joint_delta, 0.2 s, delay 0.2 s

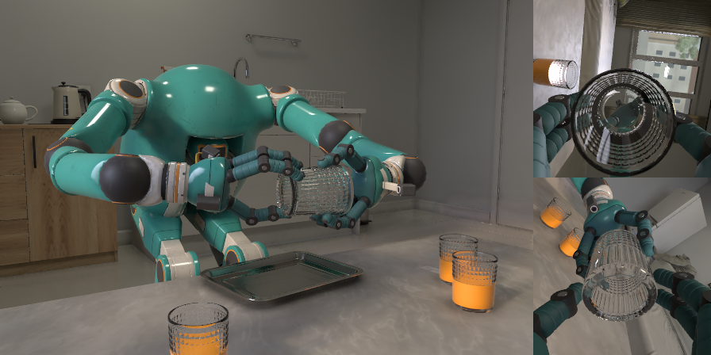R joints 89 53 -29 54 140 -57 -50, 771 -149 241, 38 92 -9, 55 -14 82, 67, tips 0 -45 146, 12 39 147, -12 39 147. L joints 111 22 -36 20 139 -60 86, 784 -89 238, 22 -97 -4, 6 -3 100, 67, tips 0 44 145, 12 -39 146, -12 -41 146. Torso joints 156. Camera 1358 -524 336, -86 50 -11, 50 87 0

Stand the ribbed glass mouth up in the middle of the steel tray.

R468537539480514436484537t500479500i500524500m500524500 L496549461571450481502485t500477496i500520497m500520497
